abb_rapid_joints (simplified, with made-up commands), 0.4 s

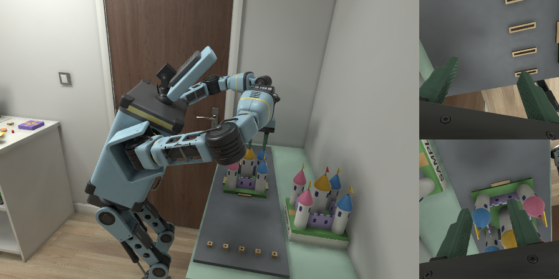R joints 138 33 -87 95 111 -103 -14, 481 -151 1151, 1 0 -100, -98 19 -1, 44. L joints 139 39 -101 75 -73 99 0, 577 285 1115, 0 0 -100, -58 -82 0, 74. Torso joints 425. Base. Camera 258 -1063 1570, 4 92 -40, 100 -2 5
T_ROB_R: MoveAbsJ [137.7,32.9,-86.7,95.1,110.7,-103.4,-13.8], v10, fine, tool0;
T_ROB_R: g_MoveTo 44.2;
T_ROB_L: MoveAbsJ [138.7,38.9,-101.2,74.9,-73.0,98.7,0.2], v10, fine, tool0;
T_ROB_L: g_MoveTo 74.0;
Set_torso [425.4];
Set_base [0.0,0.0,0.0];

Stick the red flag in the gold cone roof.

T_ROB_R: MoveAbsJ [137.6,35.1,-86.4,95.8,110.5,-104.4,-15.2], v50, fine, tool0;
